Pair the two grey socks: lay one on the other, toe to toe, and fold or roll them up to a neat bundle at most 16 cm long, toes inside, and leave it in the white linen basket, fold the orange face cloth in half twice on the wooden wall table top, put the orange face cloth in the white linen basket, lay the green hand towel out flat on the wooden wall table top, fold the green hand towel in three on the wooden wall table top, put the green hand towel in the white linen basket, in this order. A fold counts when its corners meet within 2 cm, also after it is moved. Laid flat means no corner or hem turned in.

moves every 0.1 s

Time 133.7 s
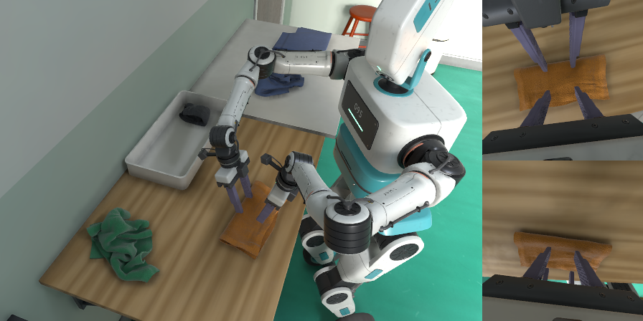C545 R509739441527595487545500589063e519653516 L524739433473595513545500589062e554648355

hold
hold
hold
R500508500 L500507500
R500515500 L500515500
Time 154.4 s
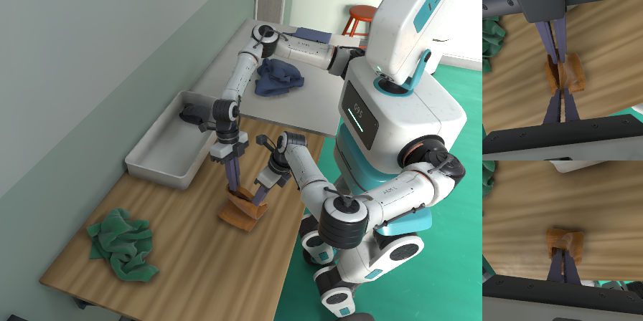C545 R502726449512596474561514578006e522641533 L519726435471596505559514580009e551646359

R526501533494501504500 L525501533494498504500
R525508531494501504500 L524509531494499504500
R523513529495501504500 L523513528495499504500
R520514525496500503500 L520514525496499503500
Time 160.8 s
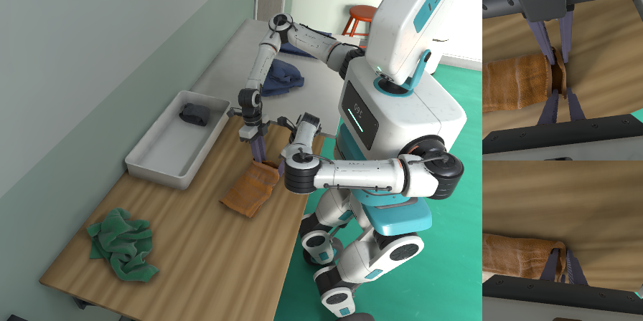C545 R525748499521597485556500583022e540650570 L542748487479597515556500583022e541664406

R501500501501500499513 L501500501500500500513
R505499506503500498500 L505499506502500499500
R509499513505499497500 L509498513505501497500
R512498518507499495500 L512498518507501495500
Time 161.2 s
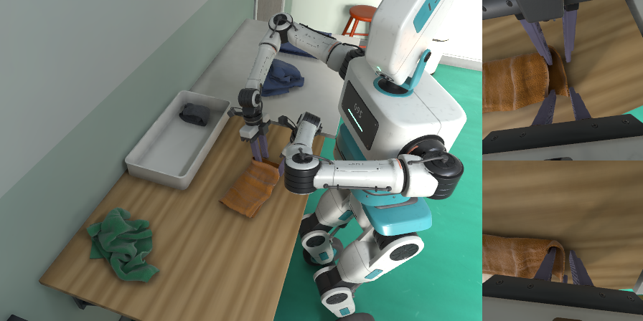C545 R527748502524597490555495583035e540650570 L544748490481596518556495582035e541665406

R513495519507499495500 L513496518507501495500
R510485515506499495500 L510485515507501495500
R505475508505499496508 L506474508505501496507
R491474496 L494474491500501496500
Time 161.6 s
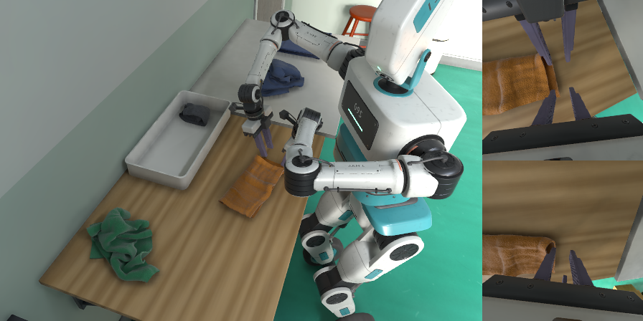C545 R531742508530595499553484583035e541647571 L549741496488595528557484581035e540665405

R478479486499500501516 L482480474494501495515
R469487479496500503500 L473487464490500495500
R465494477494501504507 L471494460488500496522
R464497476493501504500 L471497459488500496500
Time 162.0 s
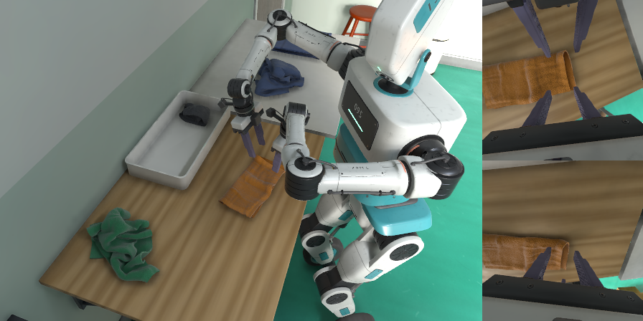C545 R519735500527596494554490583058e536645565 L539735481495599515556490582057e540659396

R466497476494501505504e488500485 L472497460488500497503
R472498481495501504500e490497486 L478497467490500497500
R480498486496501503500e493499490 L484498476493500498500
R489499493 L491499488
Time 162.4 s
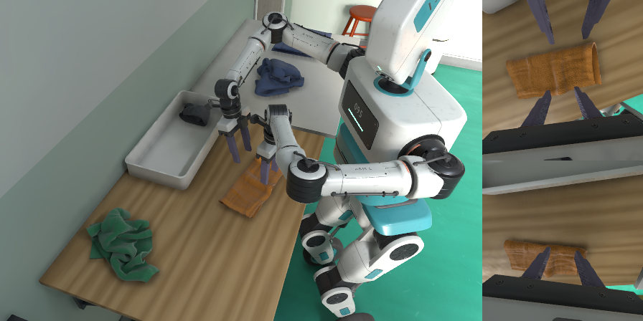C545 R507734491522597486556499583062e532645559 L529734467500600502556499583060e540656392

hold
L500501500499500500500
hold
hold
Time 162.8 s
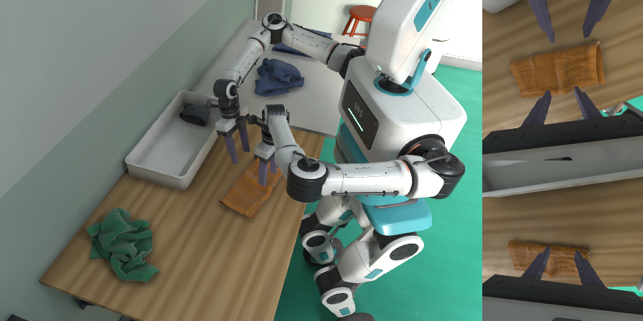C545 R506734491522597486556500583062e532645559 L528734466500600500556500583060e540656392

R509503500499499501490 L499503491501497500500
R519505501497499502469 L496507480501494500500
R529508501495498502500 L493512469501491499500
R536510499495498502460 L491515464502489499500
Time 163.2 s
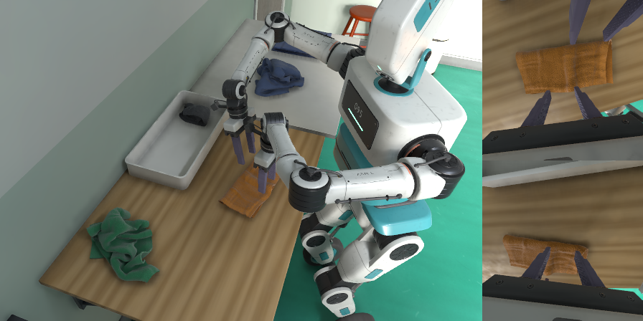C545 R513736491520596482554505584062e536646565 L527737458501600501549498587060e541657384

R540512493495498503460 L490516466503490499500
R539511487494498503460 L490515473502491499500
R531508485495499502500 L492512483501494499500
R520506486497500501460 L494508492501497499500
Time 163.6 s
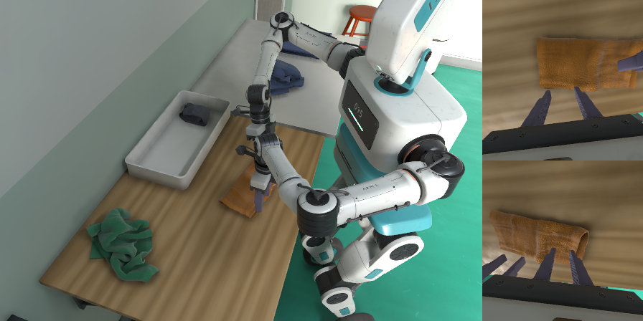C545 R530741487516596475552514584024e540649570 L523743446502600505537495593060e544661372

R510503492498500500476 L497505497
hold
R500500500
L500499501
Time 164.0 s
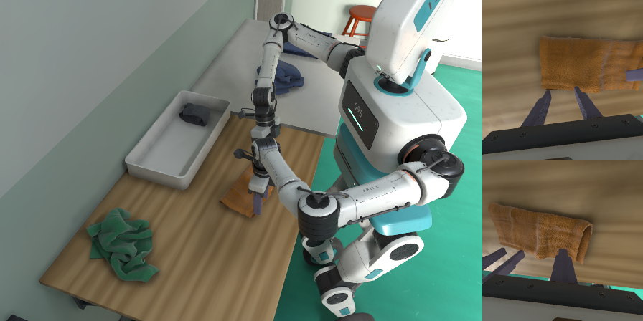C545 R532742485516595473552515584000e540650570 L522745445502600506536494593060e545661372

hold
hold
hold
R500508500 L500506500
R500516500e495504494 L500513500
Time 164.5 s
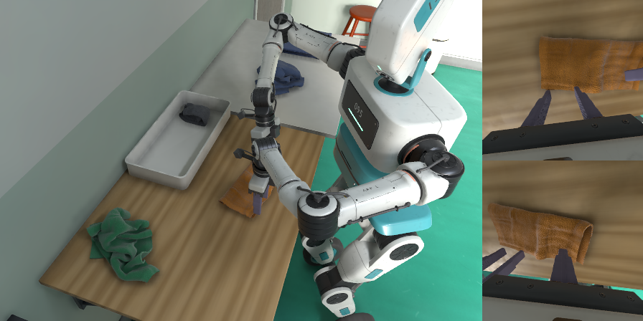C545 R532743485516595473552515584000e540650570 L522745445502600506536494593060e545662372

R500519500 L500516500
R500517501 L500514500500500500506
R502511504 L500509501
R504505506 L501507502500500500514
